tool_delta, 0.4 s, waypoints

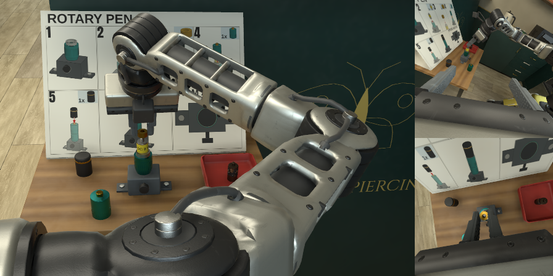R -96 398 664, -8 90 42, 98 0 17, 17. L -425 257 507, 92 34 17, 25 -19 -95, 110. Camera 533, 2 53 85, 100 -5 0

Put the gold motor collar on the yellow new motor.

R495500510500500500483 L500500500
